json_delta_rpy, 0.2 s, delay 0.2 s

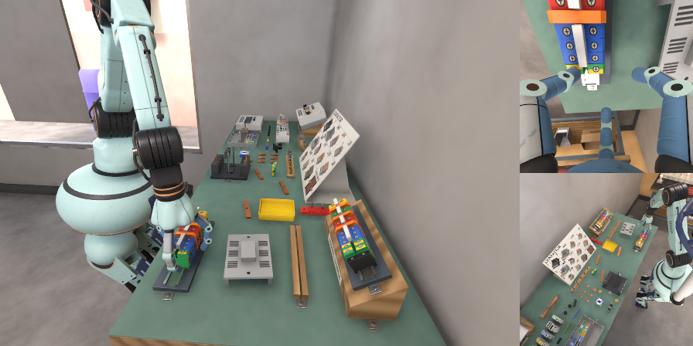R 238 -399 908, 6 -4 -100, 77 -63 8, 75, tips 0 -46 147, 40 23 147, -39 22 146. Base. Camera 369 -856 1328, 8 90 -44, 100 -8 1

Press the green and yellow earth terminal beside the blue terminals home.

{"arm": {"position": {"x": 0.2, "y": 0.0, "z": -11.1}, "rotation": {"roll": -0.2, "pitch": 0.0, "yaw": 0.0}}}
